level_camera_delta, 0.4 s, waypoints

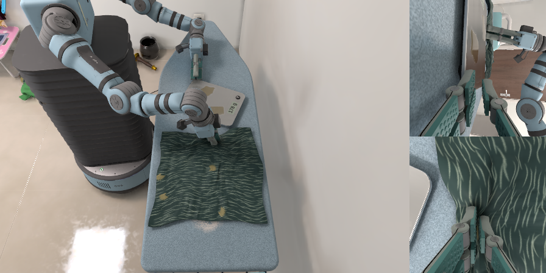R 34 834 566, 26 96 12, 1 12 -99, 3. L -29 820 866, 0 21 -98, -5 -98 -21, 11. Camera 1735, 0 82 57, 100 -1 0

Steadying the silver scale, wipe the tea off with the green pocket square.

R501494502500499499498 L501502499500500500501
